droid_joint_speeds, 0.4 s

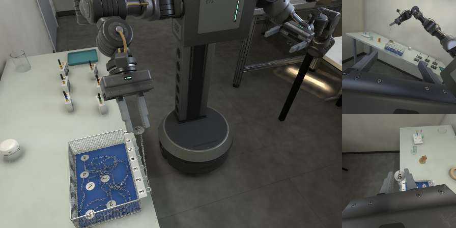R joints 115 54 -96 69 -63 -1 -86, 721 -504 1132, 72 5 -69, 16 -98 11, 29. L joints 38 42 -12 140 -54 3 -85, 425 104 1106, 26 -96 -7, -96 -27 10, 110. Torso joints 668. Camera 1110 -549 1534, -69 22 -69, 30 95 0

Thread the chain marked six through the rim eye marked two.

[0.21, -0.16, 0.01, -0.30, -0.20, 0.10, -0.11, 0.77, 0.00, 0.00, 0.00, 0.00, 0.00, 0.00, 0.00, 0.00, 0.000]
